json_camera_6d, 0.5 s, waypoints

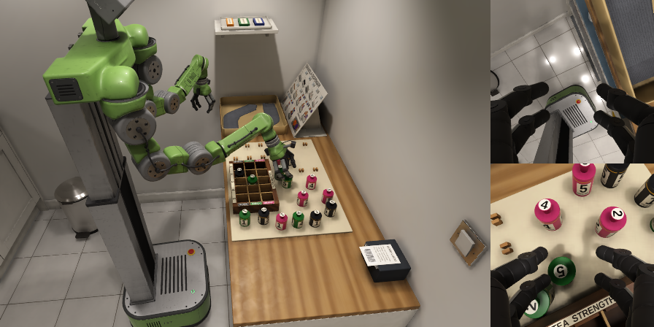R 189 33 1350, 47 77 43, -31 60 -74, 54, tips 18 -35 147, 18 35 146, -18 35 146, -18 -35 146. L -230 -308 1723, 0 78 63, 93 23 -29, 54, tips 18 35 147, 18 -35 146, -18 -35 146, -18 35 147. Base. Camera 992, 0 -77 -63
{"right": {"position": [0.189, 0.033, 1.350], "rotation": [0.824, -0.214, -0.524, -0.314, 0.598, -0.738], "gripper": 0.054, "thumb": [0.018, -0.035, 0.147], "index": [0.018, 0.035, 0.146], "middle": [-0.018, 0.035, 0.146], "ring": [-0.018, -0.035, 0.146]}, "left": {"position": [-0.230, -0.308, 1.723], "rotation": [0.370, -0.585, 0.722, 0.929, 0.234, -0.287], "gripper": 0.054, "thumb": [0.018, 0.035, 0.147], "index": [0.018, -0.035, 0.146], "middle": [-0.018, -0.035, 0.146], "ring": [-0.018, 0.035, 0.147]}, "base": [0.000, 0.000, 0.000]}

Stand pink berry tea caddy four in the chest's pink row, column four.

{"right": {"position": [0.314, 0.030, 1.361], "rotation": [0.862, -0.435, -0.259, 0.089, 0.633, -0.769], "gripper": 0.055, "thumb": [0.018, -0.034, 0.147], "index": [0.018, 0.035, 0.146], "middle": [-0.018, 0.035, 0.146], "ring": [-0.018, -0.035, 0.146]}, "left": {"position": [-0.230, -0.307, 1.723], "rotation": [0.370, -0.584, 0.722, 0.929, 0.234, -0.286], "gripper": 0.054, "thumb": [0.018, 0.034, 0.147], "index": [0.018, -0.035, 0.146], "middle": [-0.018, -0.035, 0.146], "ring": [-0.018, 0.035, 0.146]}, "base": [0.000, 0.000, 0.000]}
